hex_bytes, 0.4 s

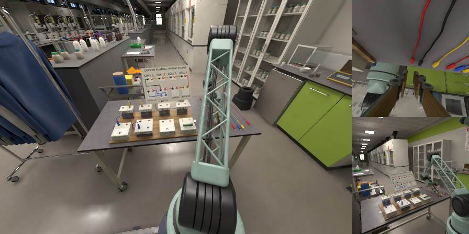R 312 577 669, 9 47 -88, 99 0 11, 20. Base. Camera 645, 0 63 78, 100 0 0

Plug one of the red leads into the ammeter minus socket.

85D7FF832800818801E37800800800
